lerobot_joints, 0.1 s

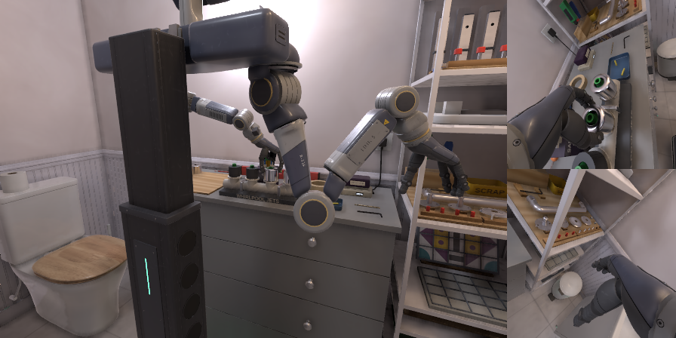R joints 103 29 -30 118 22 -105 1, 209 -566 188, 0 1 -100, 50 -87 -1, 96, tips 15 -12 123, 21 106 124, 4 106 125, -13 107 122, -28 104 102. L joints 23 88 -107 104 56 -46 48, 435 -39 130, 0 0 -100, -66 75 0, 51, tips 14 -12 124, 24 -78 125, 7 -79 125, -10 -43 56, -22 -42 51. Torso joints 680. Base. Camera -524 -485 388, 85 47 -24, 48 -88 -1
{"right_j1.pos": 103.3, "right_j2.pos": 28.9, "right_j3.pos": -29.9, "right_j4.pos": 118.4, "right_j5.pos": 22.0, "right_j6.pos": -105.1, "right_j7.pos": 1.3, "right_grip.pos": 100, "right_thumb_x.pos": 15.0, "right_thumb_y.pos": -12.0, "right_thumb_z.pos": 123.1, "right_index_x.pos": 21.1, "right_index_y.pos": 105.6, "right_index_z.pos": 124.2, "right_middle_x.pos": 4.0, "right_middle_y.pos": 106.3, "right_middle_z.pos": 125.3, "right_ring_x.pos": -12.5, "right_ring_y.pos": 106.7, "right_ring_z.pos": 121.6, "right_little_x.pos": -28.1, "right_little_y.pos": 104.4, "right_little_z.pos": 102.2, "left_j1.pos": 23.4, "left_j2.pos": 88.0, "left_j3.pos": -106.6, "left_j4.pos": 104.2, "left_j5.pos": 55.9, "left_j6.pos": -45.6, "left_j7.pos": 48.2, "left_grip.pos": 53, "left_thumb_x.pos": 14.2, "left_thumb_y.pos": -12.4, "left_thumb_z.pos": 124.3, "left_index_x.pos": 23.6, "left_index_y.pos": -78.4, "left_index_z.pos": 125.3, "left_middle_x.pos": 6.5, "left_middle_y.pos": -79.0, "left_middle_z.pos": 125.1, "left_ring_x.pos": -9.9, "left_ring_y.pos": -43.0, "left_ring_z.pos": 56.0, "left_little_x.pos": -22.1, "left_little_y.pos": -41.7, "left_little_z.pos": 51.2, "t1.pos": 680.1, "forward.pos": 0.0, "left.pos": 0.0, "turn_left.pos": 0.0}

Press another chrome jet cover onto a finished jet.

{"right_j1.pos": 103.3, "right_j2.pos": 28.9, "right_j3.pos": -30.0, "right_j4.pos": 118.4, "right_j5.pos": 22.0, "right_j6.pos": -105.1, "right_j7.pos": 1.3, "right_grip.pos": 100, "right_thumb_x.pos": 14.9, "right_thumb_y.pos": -12.0, "right_thumb_z.pos": 123.1, "right_index_x.pos": 21.1, "right_index_y.pos": 105.6, "right_index_z.pos": 124.3, "right_middle_x.pos": 3.9, "right_middle_y.pos": 106.3, "right_middle_z.pos": 125.3, "right_ring_x.pos": -12.6, "right_ring_y.pos": 106.7, "right_ring_z.pos": 121.6, "right_little_x.pos": -28.2, "right_little_y.pos": 104.3, "right_little_z.pos": 102.2, "left_j1.pos": 23.3, "left_j2.pos": 87.2, "left_j3.pos": -107.0, "left_j4.pos": 103.9, "left_j5.pos": 55.1, "left_j6.pos": -45.4, "left_j7.pos": 48.3, "left_grip.pos": 37, "left_thumb_x.pos": 21.2, "left_thumb_y.pos": -68.4, "left_thumb_z.pos": 101.3, "left_index_x.pos": 20.9, "left_index_y.pos": -48.9, "left_index_z.pos": 117.4, "left_middle_x.pos": 5.1, "left_middle_y.pos": -51.3, "left_middle_z.pos": 115.1, "left_ring_x.pos": -9.9, "left_ring_y.pos": -43.3, "left_ring_z.pos": 56.6, "left_little_x.pos": -21.1, "left_little_y.pos": -40.8, "left_little_z.pos": 51.3, "t1.pos": 680.1, "forward.pos": 0.1, "left.pos": 0.0, "turn_left.pos": 0.0}
